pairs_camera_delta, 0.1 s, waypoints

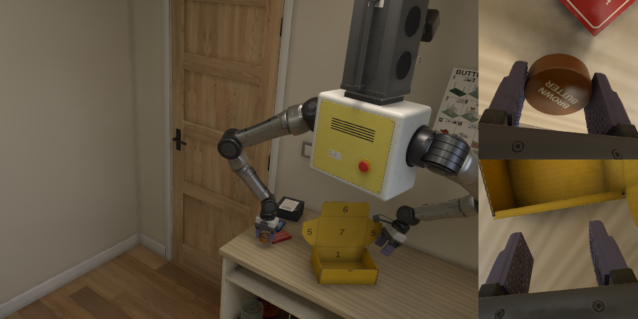R 597 367 1699, -50 81 30, -6 -38 92, 56. L 119 352 1860, -6 92 38, 89 22 -39, 56. Base. Camera 1076, 6 -92 -38

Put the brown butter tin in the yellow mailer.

R: position x=+1 y=+0 z=+0 rotation rx=-0.3 ry=+0.5 rz=+0.0 | L: position x=+10 y=-38 z=-36 rotation rx=-0.1 ry=+0.0 rz=-0.1 grip=-3 | base forward=+0 left=+0 turn_left=+0.0
